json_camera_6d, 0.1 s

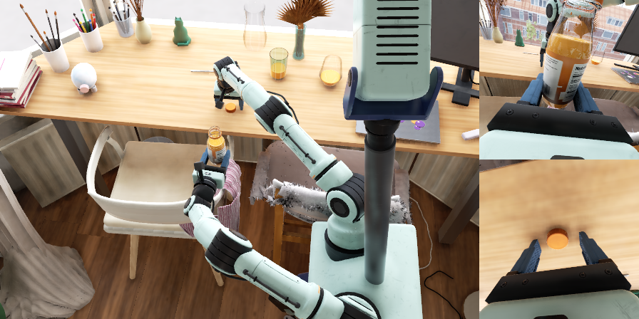R -35 -205 1785, 6 44 90, -99 -8 10, 76. L -70 -19 1538, 24 -74 63, 97 17 -17, 56. Camera 1341, -4 -59 -81
{"right": {"position": [-0.035, -0.205, 1.785], "rotation": [-0.115, 0.895, -0.430, -0.992, -0.078, 0.103], "gripper": 0.076}, "left": {"position": [-0.070, -0.019, 1.538], "rotation": [-0.015, -0.654, -0.757, 0.971, 0.171, -0.168], "gripper": 0.056}}

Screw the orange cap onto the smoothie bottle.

{"right": {"position": [-0.035, -0.205, 1.785], "rotation": [-0.115, 0.896, -0.430, -0.992, -0.078, 0.103], "gripper": 0.036}, "left": {"position": [-0.070, -0.020, 1.537], "rotation": [-0.016, -0.652, -0.758, 0.971, 0.171, -0.167], "gripper": 0.045}}
